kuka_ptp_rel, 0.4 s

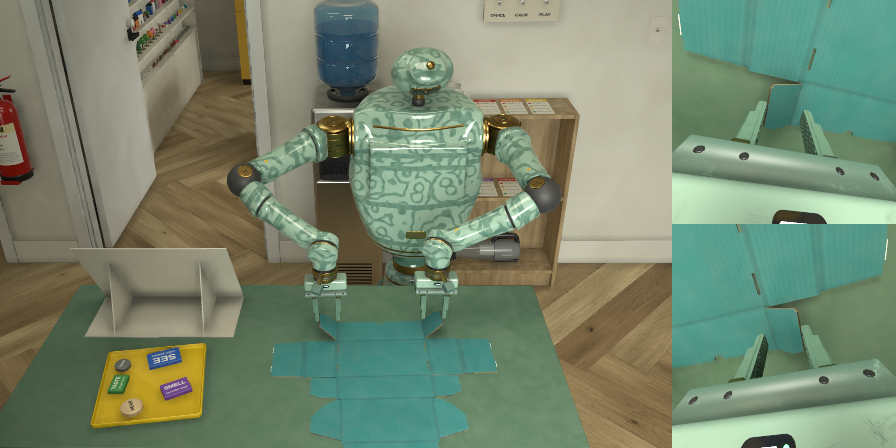R joints 88 54 -112 112 90 -73 83, 418 -253 842, 7 2 -100, 4 -100 -2, 46. L joints 92 15 -117 102 95 -72 116, 405 36 842, 6 -3 -100, 5 -100 4, 46. Torso joints 342. Base. Camera 1961 -135 2002, -87 -5 -49, -4 100 -3

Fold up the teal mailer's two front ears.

R: PTP_REL {A1 -5.39, A2 9.51, A3 4.43, A4 -5.75, A5 9.59, A6 13.73, A7 -26.13}
R: GRIP(45.1)
L: PTP_REL {A1 -5.62, A2 15.45, A3 3.04, A4 6.92, A5 -11.78, A6 13.39, A7 -10.17}
L: GRIP(45.0)
